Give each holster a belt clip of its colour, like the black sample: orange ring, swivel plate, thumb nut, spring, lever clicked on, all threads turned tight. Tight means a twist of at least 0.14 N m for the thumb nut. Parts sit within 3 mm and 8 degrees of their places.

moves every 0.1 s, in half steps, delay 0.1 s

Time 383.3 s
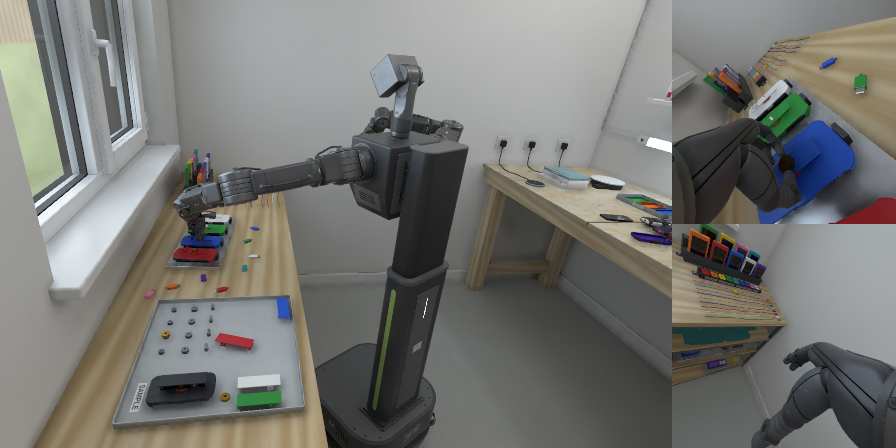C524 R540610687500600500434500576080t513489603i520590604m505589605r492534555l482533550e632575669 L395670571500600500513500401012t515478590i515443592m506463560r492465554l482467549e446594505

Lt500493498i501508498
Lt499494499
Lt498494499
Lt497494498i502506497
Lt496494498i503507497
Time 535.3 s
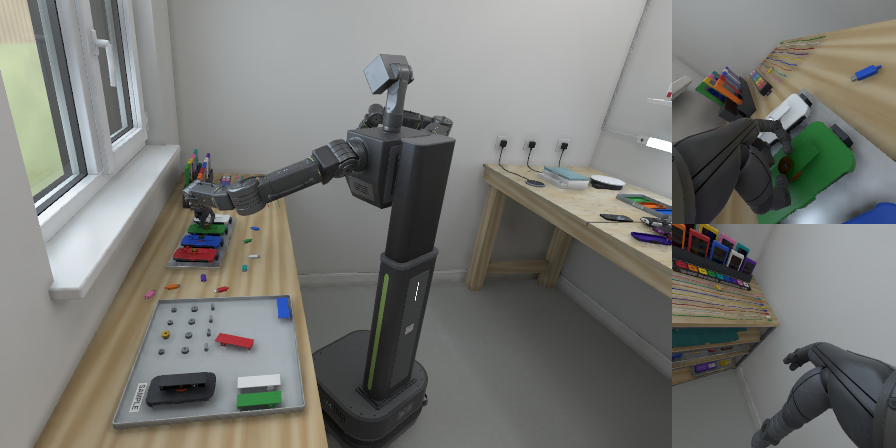C524 R536610710500600500434500575080t513489603i520590604m505589605r492534555l482533550e627576693 L393670596500600500515501401009t505476591i526447593m506462560r492466555l482467549e448608525

Lt510502500i490497500
Lt507500499i494500499
Lt503497499i497505499
Lt501494498i500508498
Lt500493498i501508498
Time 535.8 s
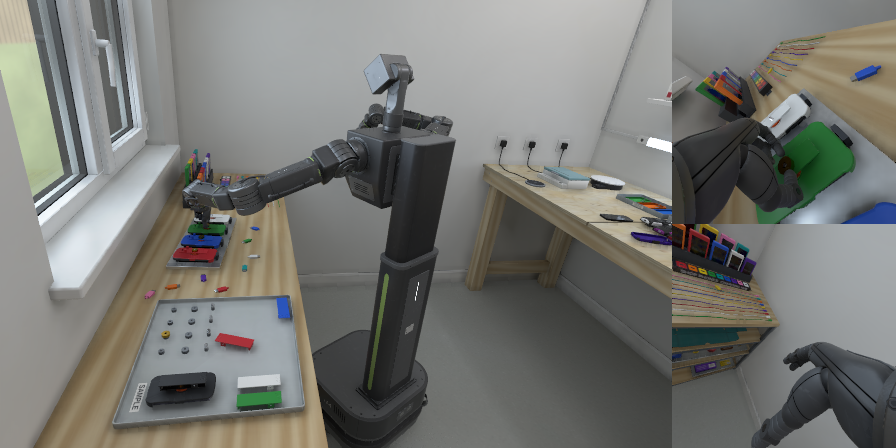C524 R536610710500600500434500575080t513489603i520590604m505589605r492534555l482533550e627575693 L393670596500600501515501401012t516478590i515445592m506462560r492466555l482467549e448608525

Lt498494499i501506498
Li502506498
Lt497494498
Lt497494498i503506498
Lt497494498i503507498
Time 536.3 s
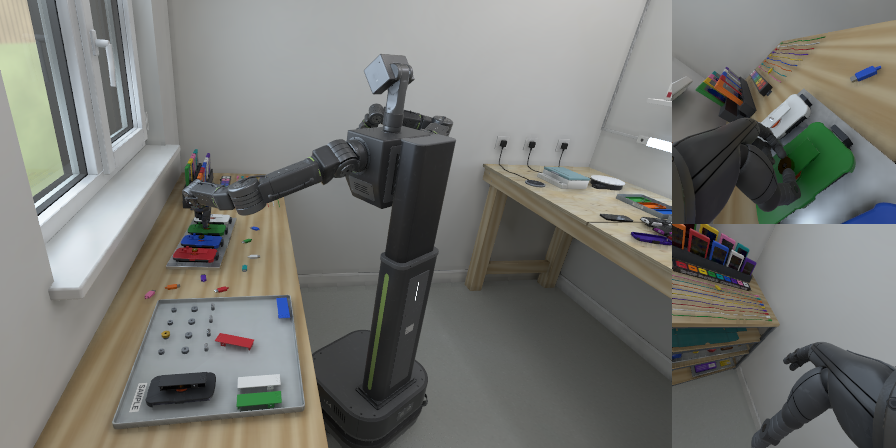C524 R536610710500600500434500575080t513489603i520590604m505589605r492534555l482533550e627575693 L393670596500600500515501401008t514476591i516447592m506462560r492466555l482467549e448608525

Lt497493498i503507498
Lt497493498i502507498
Lt498492498
Li500506497
Lt497500500i503499500
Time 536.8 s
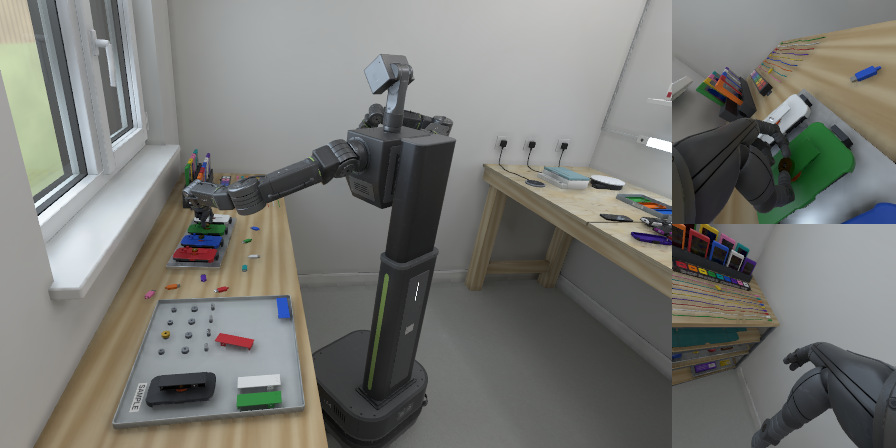C524 R536610710500600500434500575080t513489603i520590604m505589605r492534555l482533550e627575693 L393670596500600501515501401006t508474591i522450593m506462560r492466555l482467549e448608525

Lt496502500i504496500
Lt497503500i502495500
Lt502503500i498495500
Lt508503500i493496500
Lt511503500i490497500
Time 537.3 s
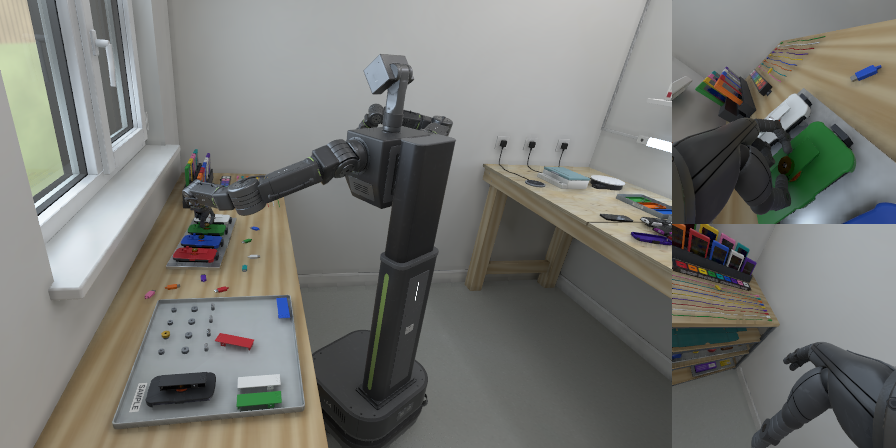C524 R536610710500600500434500575080t513489603i520590604m505589605r492534555l482533550e627576693 L393670596500600500515501401010t505476591i525446592m506462560r492466555l482467549e448608525

Lt509501500i492499500
Lt505498499i496503499
Lt501495499i499507499
Lt500493498i501509498
Lt498494498
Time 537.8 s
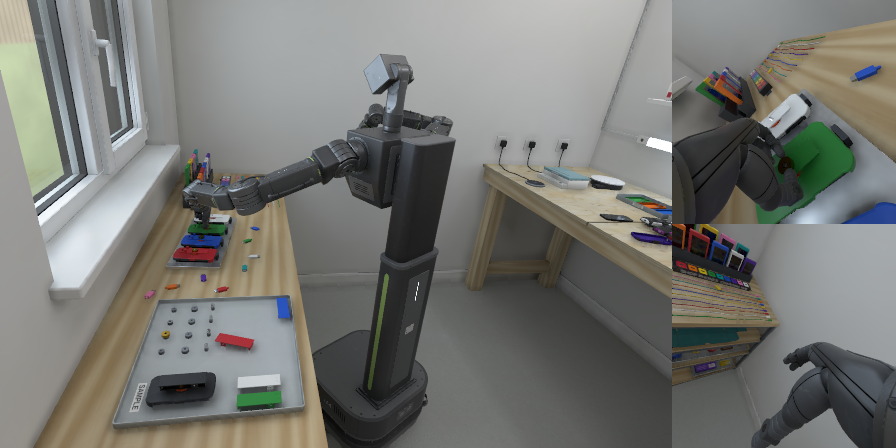C524 R536610710500600500434500575080t513489603i520590604m505589605r492534555l482533550e627575693 L393670596500600501515501401009t516476590i515446592m506462560r492466555l482467549e448608525

hold
L502500499t497494498i502506498
Lt497494498i503506498
Lt496494498i503506498
Lt497493498i503506498
